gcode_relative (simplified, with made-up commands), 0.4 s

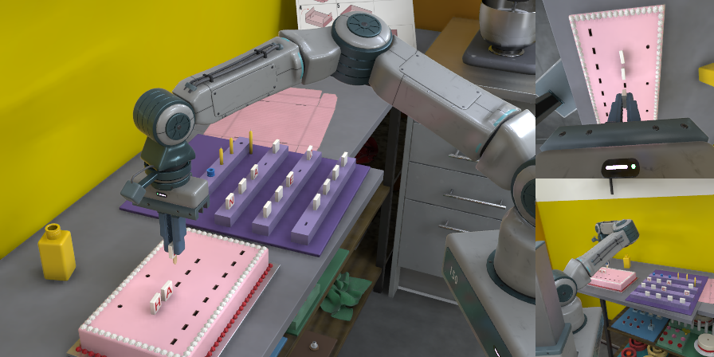R 626 -111 130, 0 0 -100, 86 -50 0, 7. Base. Camera 599 847 804, -11 -86 -50, -99 13 0

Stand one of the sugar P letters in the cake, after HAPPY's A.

G91 G1 X-1.0 Y-1.6 Z-35.4 A0.0 B0.0 C0.0 S3.9
